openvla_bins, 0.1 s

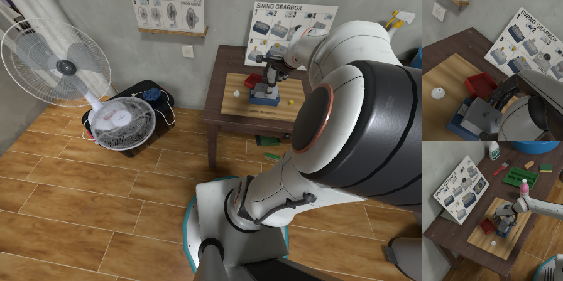R 262 -247 714, 0 51 86, 15 -85 50, 52, tips 21 31 176, 34 104 178, 9 104 178, -14 57 88, -30 57 79. Camera 1307, 0 -51 -86

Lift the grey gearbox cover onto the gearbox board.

128 126 126 128 128 128 69 128 128 128 128 128 128 128 128 128 128 128 127 127 129 127
